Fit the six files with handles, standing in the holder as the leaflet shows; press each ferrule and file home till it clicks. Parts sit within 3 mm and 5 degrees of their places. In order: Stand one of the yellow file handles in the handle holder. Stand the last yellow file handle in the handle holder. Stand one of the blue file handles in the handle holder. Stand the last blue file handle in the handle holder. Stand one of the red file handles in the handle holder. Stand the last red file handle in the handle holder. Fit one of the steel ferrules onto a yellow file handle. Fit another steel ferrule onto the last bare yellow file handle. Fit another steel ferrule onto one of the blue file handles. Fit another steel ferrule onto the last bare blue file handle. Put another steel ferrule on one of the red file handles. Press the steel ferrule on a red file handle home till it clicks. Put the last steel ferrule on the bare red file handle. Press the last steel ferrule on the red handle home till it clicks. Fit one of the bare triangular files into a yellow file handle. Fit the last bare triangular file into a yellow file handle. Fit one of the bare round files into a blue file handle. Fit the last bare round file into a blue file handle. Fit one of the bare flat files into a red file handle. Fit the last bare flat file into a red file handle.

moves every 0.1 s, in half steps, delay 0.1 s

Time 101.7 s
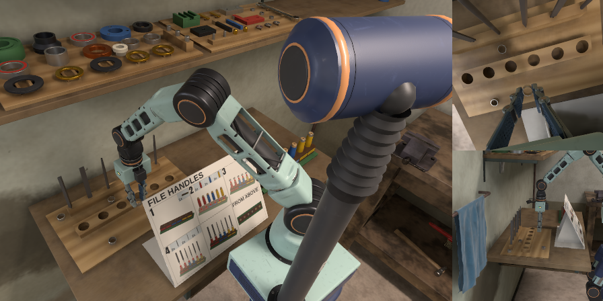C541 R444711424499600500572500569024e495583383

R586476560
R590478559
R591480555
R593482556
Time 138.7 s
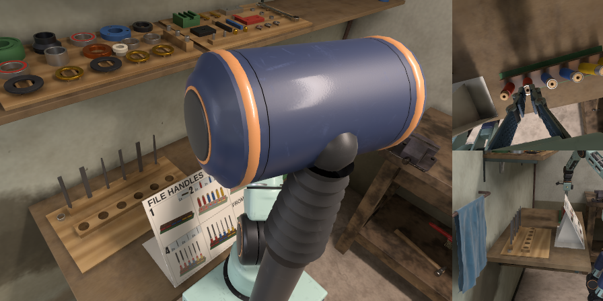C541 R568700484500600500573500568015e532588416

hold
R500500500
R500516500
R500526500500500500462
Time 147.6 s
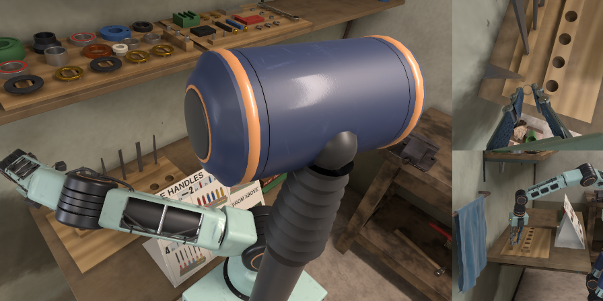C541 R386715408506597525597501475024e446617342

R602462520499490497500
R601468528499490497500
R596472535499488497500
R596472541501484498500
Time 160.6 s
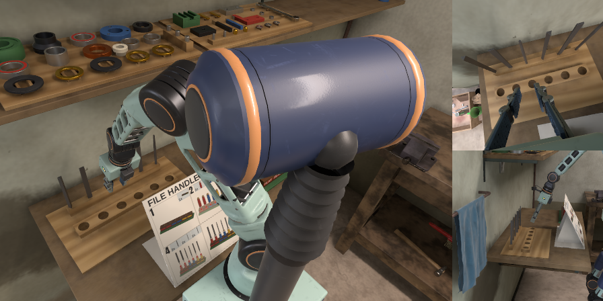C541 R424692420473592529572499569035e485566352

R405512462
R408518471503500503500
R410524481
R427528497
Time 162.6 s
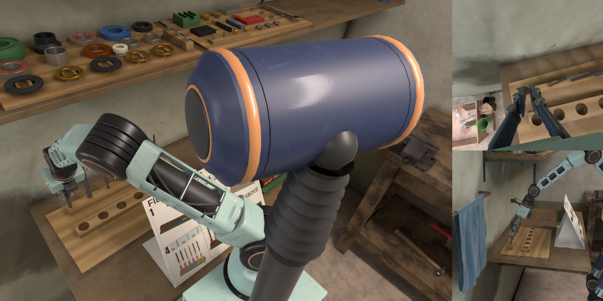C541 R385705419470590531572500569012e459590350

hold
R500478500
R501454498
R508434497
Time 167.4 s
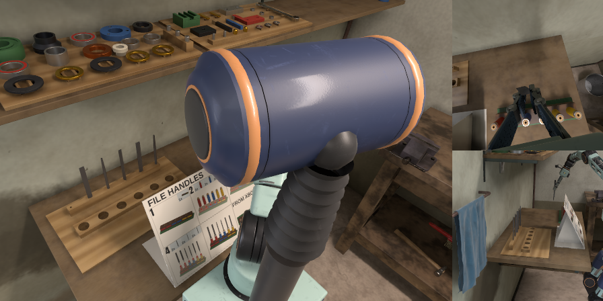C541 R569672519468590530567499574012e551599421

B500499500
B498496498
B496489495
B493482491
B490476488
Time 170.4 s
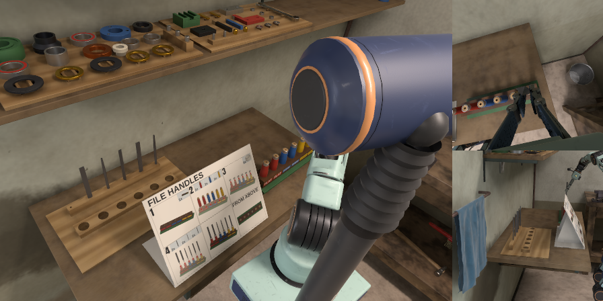C541 R615681525470590532573500568012e589603430

R500520500
R500516500
R501514498
R500518500
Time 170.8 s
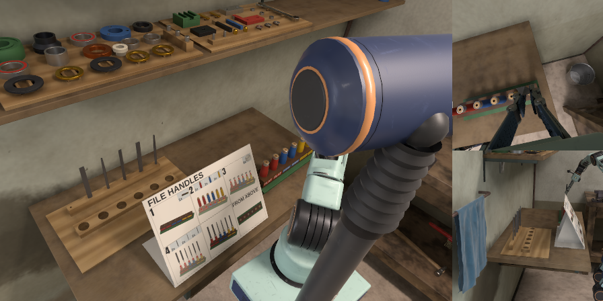C541 R615685525470590533573500568012e589604431

R500522500
R500522500
hold
R503512499
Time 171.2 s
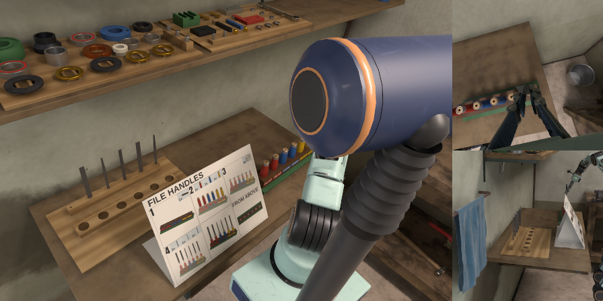C541 R615685525470589533573500568012e589604431

R503504499
R503496499
R503488499
R501486498
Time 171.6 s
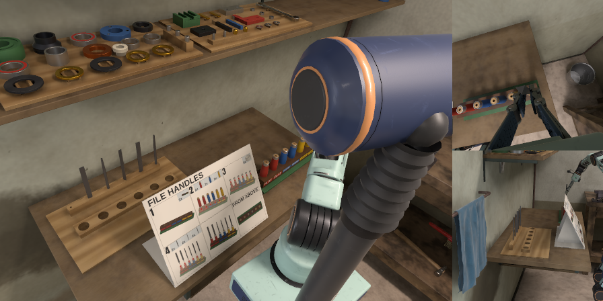C541 R615685525470590532573500568012e589604431

hold
R500496500
hold
hold
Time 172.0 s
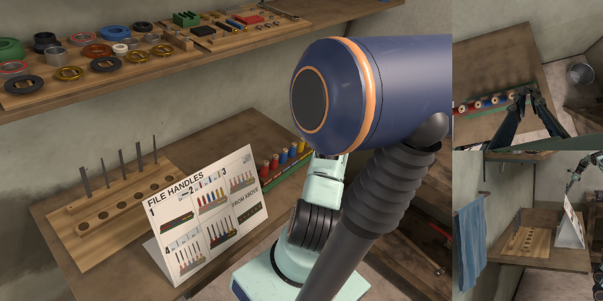C541 R615683525470590532573500568012e589604430

hold
R500506500
R500510500
R500508500
R501502498500500500524
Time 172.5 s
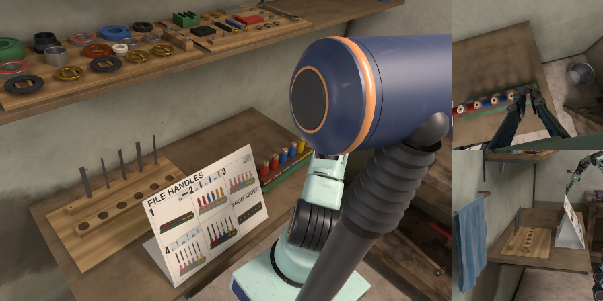C541 R615685525470590532573500568012e589604431

R501500498
hold
hold
hold
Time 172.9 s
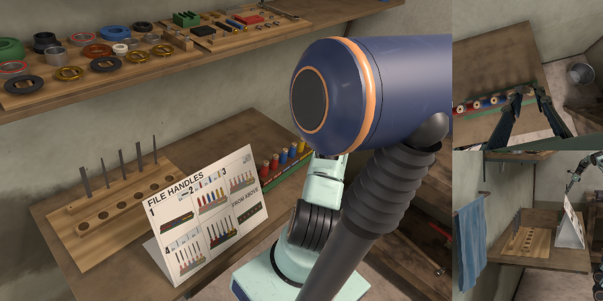C541 R615685525470590532573500568035e589604431

hold
R497500503
R488498519
R473496538
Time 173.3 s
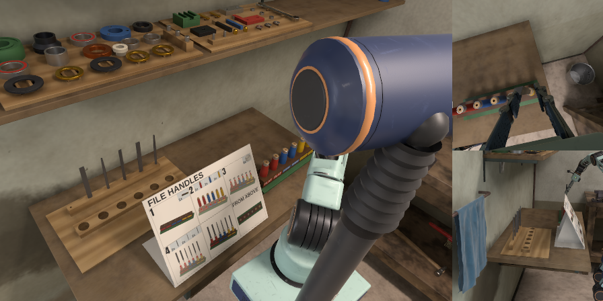C541 R615685526470590532573500568036e589604431

R449494549
R428492548
R410494526
R399498499e424448495
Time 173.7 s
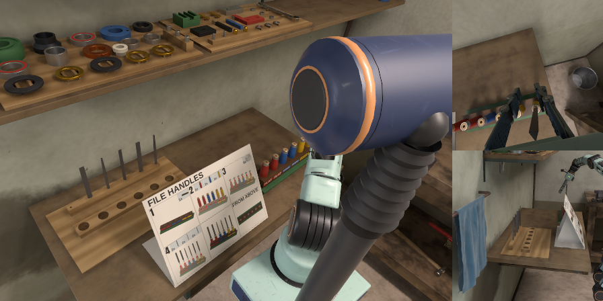C541 R602683536470590532573500568036e586610434

R393498479
R400502466
R400504458
R401504454
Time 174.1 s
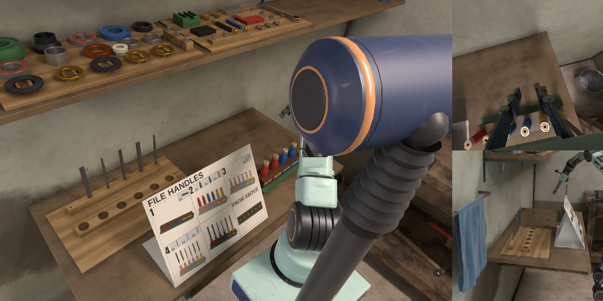C541 R579684530470590533574500568036e569597431

R400506451
R403506448498498499500
R408504447e449460463
R406504447e450464461
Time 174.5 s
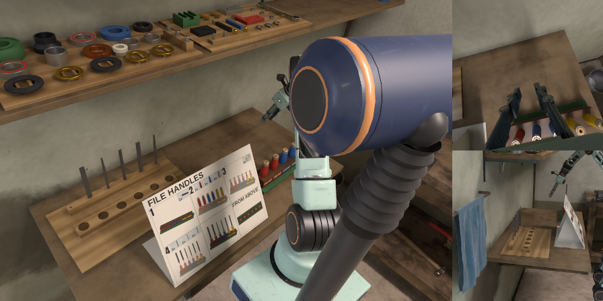C541 R557685519470590533573500568036e557584422

R406506447e456466459
R408506446e461470458
R409506444e463472459
R407506443500498500500e465476459
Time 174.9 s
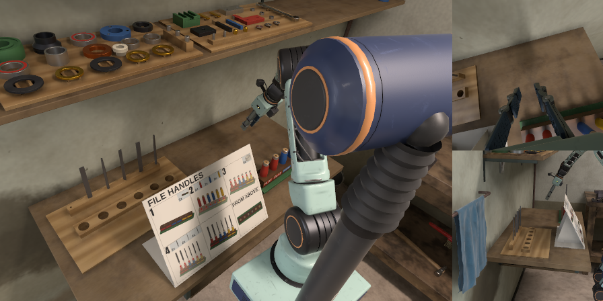C541 R536686507470590533573500568036e547576412

R411506444
R409506442
R408504441
R408506439
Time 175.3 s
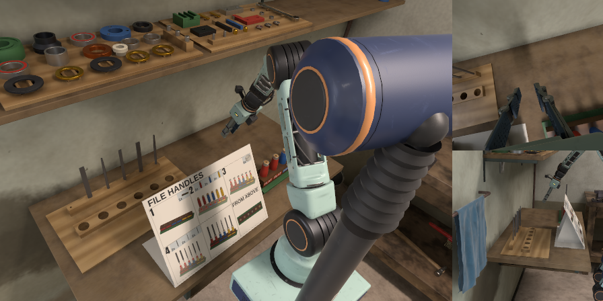C541 R516687494470590533573499569036e540571403

R410506440498498499500
R412504440
R412506440
R411506438e460496460
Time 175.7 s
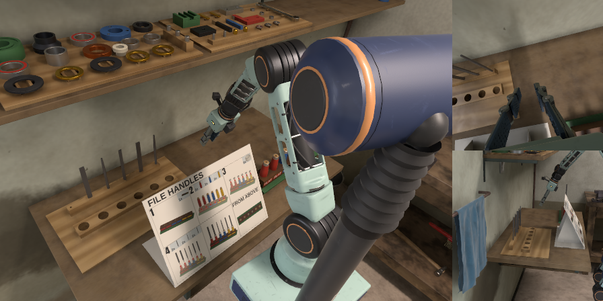C541 R496688481470590532572500569036e533568394

R409506435e458498459
R411506436e460500460
R413506439e458504459
R412506440e456508459
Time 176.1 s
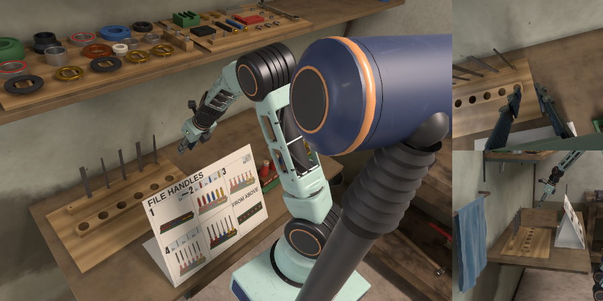C541 R476690466470590532572500569036e524567385

R411506442e455512458
R411508444e451516457
R410512446e446522458
R406514451e444530459
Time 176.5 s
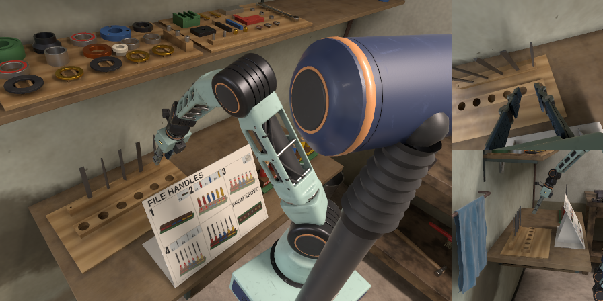C541 R457691453470590532572500569036e514570376

R403520463e441540469
R408526479e441548481
R423530498e449548496
R447526515e463542509
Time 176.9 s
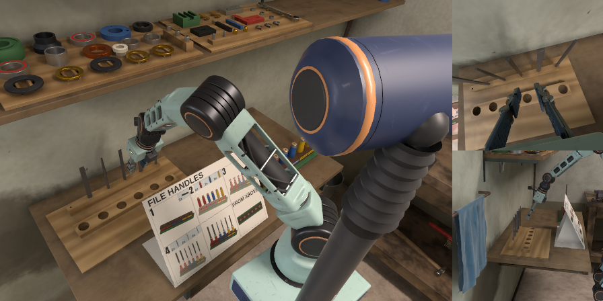C541 R436697446470590531572500569036e500579368

R474516517
R491506510
R497500503
hold
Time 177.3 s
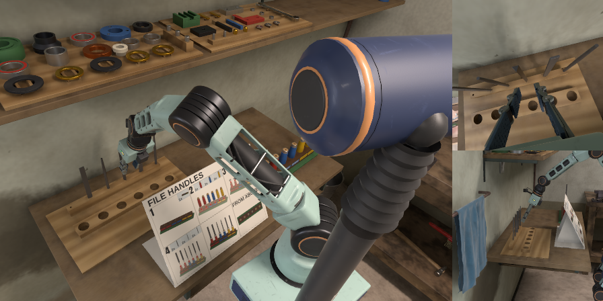C541 R430700449470590531572500569036e495585370

hold
hold
R484512512
R467524525
R466528529
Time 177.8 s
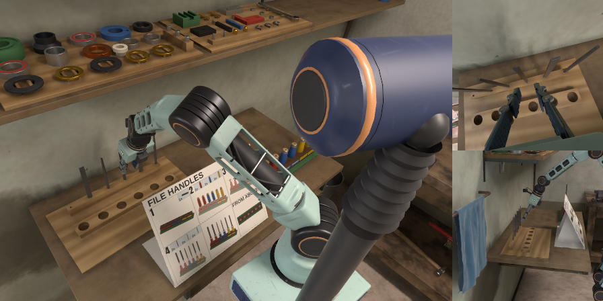C541 R429700450469590532572500569036e494587371

R471520524500500500464
R484510516
R494504506
hold
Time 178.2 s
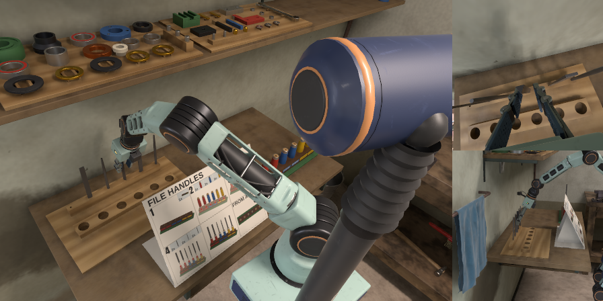C541 R423705455470590531572500569026e489595375

hold
hold
hold
R500478500
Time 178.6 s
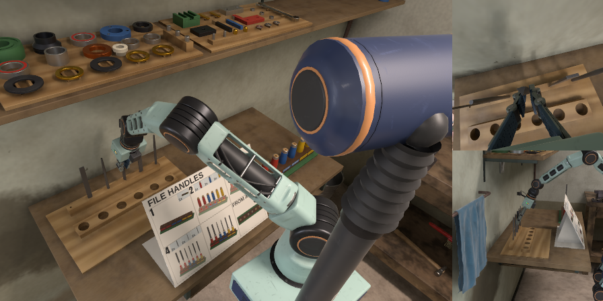C541 R423705455470590531572500569012e489595375

R502454501
R509434497
R523430495
R552438496
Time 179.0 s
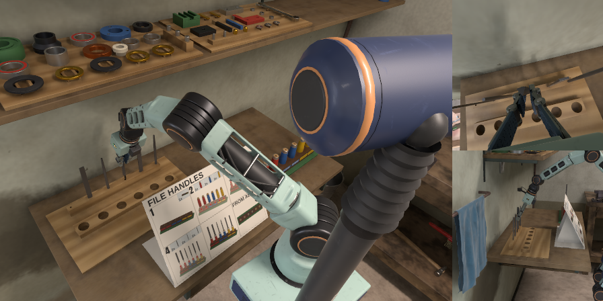C541 R423697455470590531572500569012e492590373

R581454496
R597468504e558440497
R606476511e560446502
R606480515e562454511
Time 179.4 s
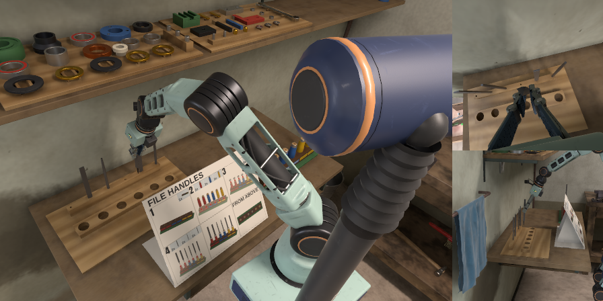C541 R439686455469590532572500569012e503577371

R605482519e562460516
R603484525e560466517
R602484528500500500500e557472518
R604484531
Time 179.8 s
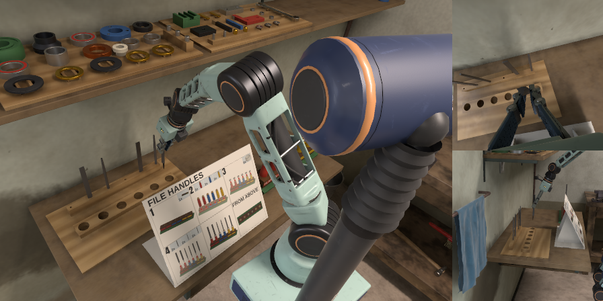C541 R463682459469590532572500569012e518567374

R601482532
R600482534
R600484536
R597484537
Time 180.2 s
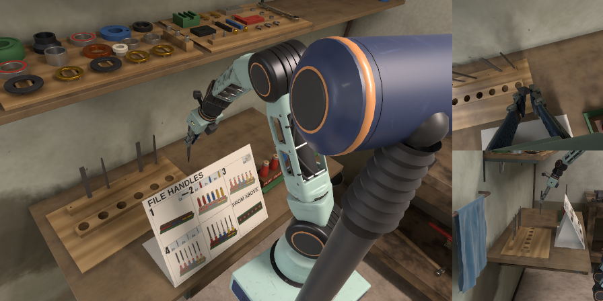C541 R486678466469590532572500569012e531562378

R601482539
R599482538
R599484540
R599484540e518504523
